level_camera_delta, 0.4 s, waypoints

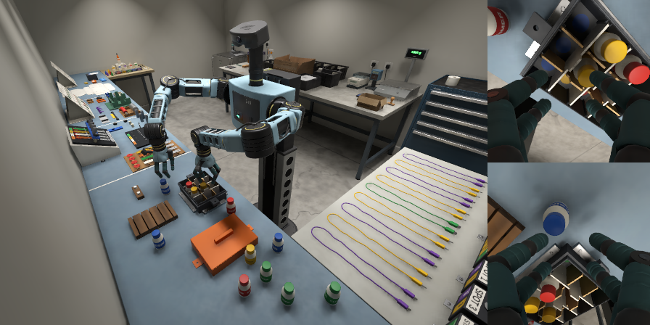R -390 645 856, 1 100 1, 7 -1 100, 42, tips 19 -29 131, 19 29 131, -19 29 131, -19 -28 131. L -183 642 795, -1 100 0, -98 0 21, 43, tips 19 29 131, 19 -30 131, -19 -29 131, -19 29 131. Base. Camera 768, -2 57 82, 100 3 0

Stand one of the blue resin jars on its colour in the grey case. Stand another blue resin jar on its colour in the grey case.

R498515481499504502501t500500500i500500500m500500500r500499500 L596497411500551500499t500500500m500500500r500500500 B501500500
